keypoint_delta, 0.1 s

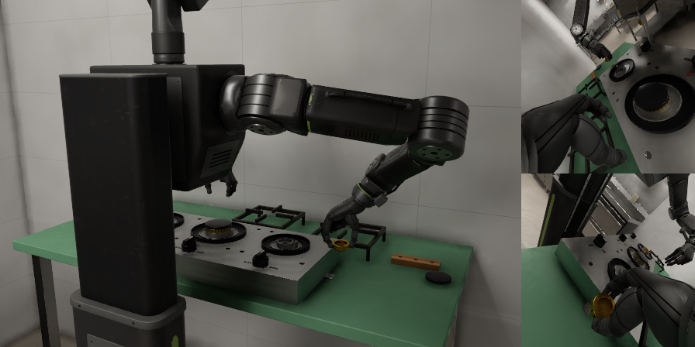R 188 426 1099, 0 100 0, -97 0 23, 37, tips 13 13 104, 20 62 105, 5 63 105, -9 36 47, -18 35 43. L -125 368 1373, 0 100 0, -91 0 41, 53, tips 12 -6 105, 20 -72 105, 6 -72 105, -8 -34 56, -18 -33 50. Base. Camera 521, 0 22 97, 100 1 0

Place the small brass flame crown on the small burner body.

R437481533486500511513500488t501521496i499489498m500489497r500500500l500500500 L500500500496500502504500498t500501500i500500500m500500500r500500500l500500500 B500500500
